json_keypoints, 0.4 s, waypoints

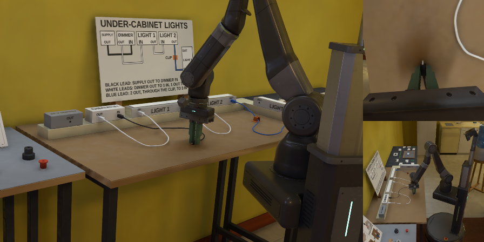R 353 239 14, 0 0 -100, 74 67 0, 11. Base. Camera -1132 701 487, 93 -26 -25, -24 -97 8
{"arm": {"points": [353.4, 239.5, 134.5, 341.8, 228.5, 14.5, 365.0, 249.6, 14.4]}, "base": [0.0, 0.0, 0.000]}

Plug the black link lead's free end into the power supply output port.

{"arm": {"points": [353.8, 240.4, 143.8, 346.4, 233.4, 23.8, 361.4, 246.7, 23.8]}, "base": [0.6, -0.1, 0.000]}
